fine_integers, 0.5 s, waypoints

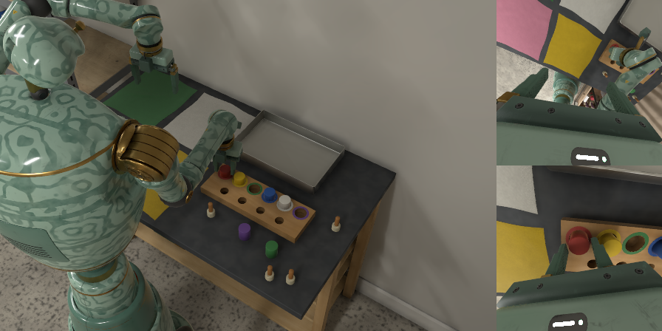R 446 -225 56, -1 0 -100, 9 -100 0, 44. L 410 -39 389, 0 0 -100, 0 -100 0, 110. Base. Camera -640 -722 1413, 62 24 -75, 36 -93 0
44630,-22526,5631,31351,1454,-91,4431,40987,-3866,38933,31409,48,-38,11000,0,0,0

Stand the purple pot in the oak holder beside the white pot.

42407,-24197,10468,31354,1448,-73,4731,40992,-3879,38932,31408,48,-32,11000,-24,-2,1
